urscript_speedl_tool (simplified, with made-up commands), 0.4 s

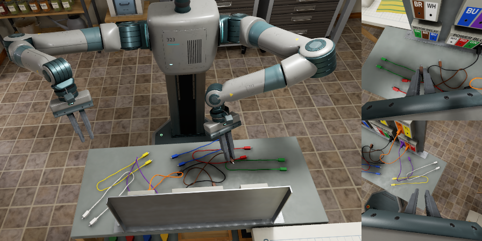R -384 776 587, 12 95 -29, -93 0 -38, 22. L 144 900 564, 22 88 -42, -89 0 -45, 11. Base. Camera 1002, -4 77 64, 100 5 0

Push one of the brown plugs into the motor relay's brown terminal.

right: speedl(in_tool([0.000, 0.000, 0.000, 0.00, 0.00, 0.00]), a=5)
right: rq_move(212)
left: speedl(in_tool([0.152, 0.003, 0.125, -0.33, 0.00, 0.60]), a=5)
left: rq_move(255)
set_base([0.000, 0.000, 0.000])
